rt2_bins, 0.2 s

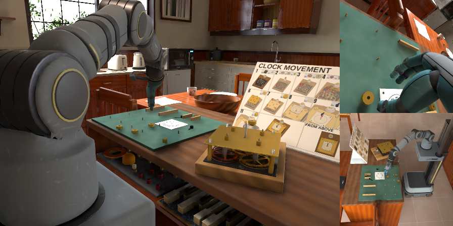R 557 401 97, 0 0 -100, 61 79 0, 40, tips 13 13 104, 20 66 105, 6 66 105. Base. Camera -28 -344 323, 65 71 -26, 74 -67 1

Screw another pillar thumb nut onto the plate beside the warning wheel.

0 128 128 114 129 127 130 128 128 128 128 128 128 128 128 128 128 128 128 128
